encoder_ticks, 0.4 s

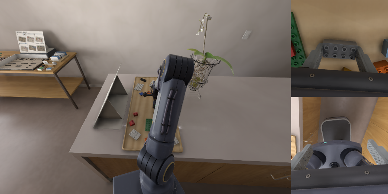R joints -41 18 1 59 -17 115 36, 369 -77 446, 0 0 -100, 0 -100 0, 110. L joints 33 23 -45 103 15 42 72, 200 583 25, 0 0 -100, 44 90 0, 62. Torso joints 580. Base. Head 76 44. Camera -8 81 678, 17 70 -70, 97 -24 0
1582,2256,2058,2723,1858,3359,2462,110,2419,2304,1538,3217,2215,2526,2866,62,580,0,0,2048,2912,2549

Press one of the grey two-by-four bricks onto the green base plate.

1582,2254,2058,2724,1858,3359,2462,110,2350,2229,1488,3238,2145,2567,2926,53,580,0,0,2048,2912,2549
